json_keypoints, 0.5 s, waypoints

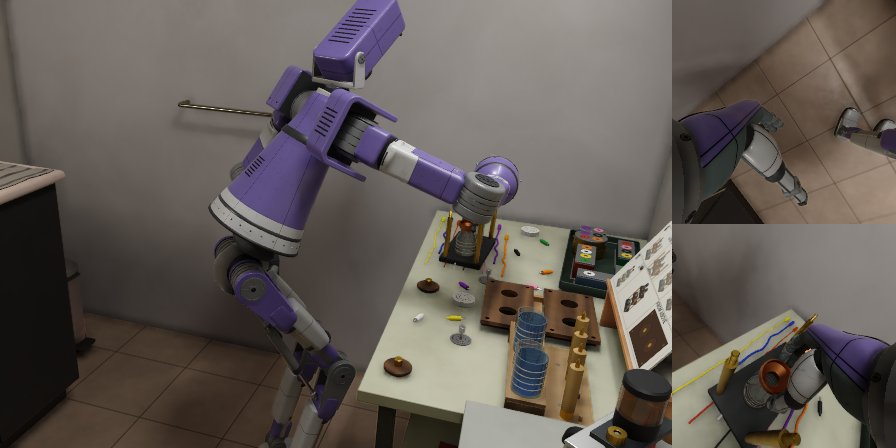R 498 -102 873, -4 2 -100, 39 92 1, 57, tips 15 7 125, 24 80 126, 7 76 125, -10 42 57. L 17 366 485, -53 -61 -59, -30 -52 80, 96, tips 15 12 123, 21 -106 124, 4 -106 125, -13 -107 122. Base. Camera -553 -1482 1512, 38 85 -37, 92 -39 5
{"right": {"points": [502.7, -104.9, 993.2, 483.0, -137.3, 873.1, 512.8, -66.9, 873.6], "thumb": [15.4, 6.8, 124.6], "index": [23.7, 80.2, 126.0], "middle": [6.8, 76.4, 124.8], "ring": [-10.0, 42.1, 56.9]}, "left": {"points": [80.7, 438.1, 556.2, -0.4, 335.4, 531.3, 34.6, 395.7, 438.6], "thumb": [15.0, 12.0, 123.1], "index": [21.1, -105.7, 124.2], "middle": [4.0, -106.2, 125.3], "ring": [-12.5, -106.9, 121.5]}, "base": [0.0, 0.0, 0.000]}

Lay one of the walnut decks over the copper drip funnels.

{"right": {"points": [502.6, -104.8, 994.2, 477.9, -149.3, 874.0, 517.8, -54.9, 874.6], "thumb": [15.4, -2.5, 124.2], "index": [23.7, 95.0, 125.5], "middle": [6.8, 95.4, 125.1], "ring": [-10.0, 40.3, 65.6]}, "left": {"points": [81.1, 438.3, 556.6, 0.0, 335.5, 531.6, 35.1, 395.8, 438.9]}, "base": [0.0, 0.1, -0.001]}
